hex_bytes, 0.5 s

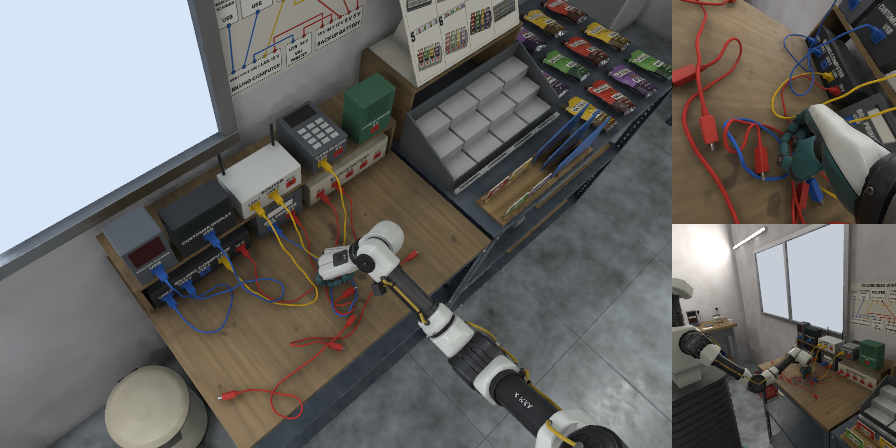R 45 1137 494, 0 100 1, -100 0 -6, 0, tips 16 42 108, 19 52 108, 7 44 74, -10 40 66, -21 39 59. Base. Camera 1967, 4 86 51, 100 -5 0

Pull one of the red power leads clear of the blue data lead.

7F48067F7800800800FFF80C80E7E480C7DC7E18018017BD8017FF7BC80C7FF7D5800800800
